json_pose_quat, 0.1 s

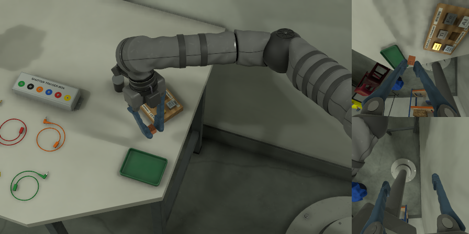R 327 94 336, 0 0 -100, 78 -63 0, 124. L 439 580 79, -30 1 -95, 22 -97 -8, 19. Camera -213 806 1433, 43 -19 -88, -41 -91 0
{"right": {"position": [0.327, 0.094, 0.336], "rotation": [0.001, -0.903, -0.430, 0.000], "gripper": 0.124}, "left": {"position": [0.439, 0.580, 0.079], "rotation": [0.024, -0.981, -0.117, 0.150], "gripper": 0.019}}

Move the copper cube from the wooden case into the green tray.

{"right": {"rotation": [0.000, -0.903, -0.430, 0.000]}, "left": {"position": [0.394, 0.616, 0.071], "rotation": [0.027, -0.981, -0.117, 0.153], "gripper": 0.015}}
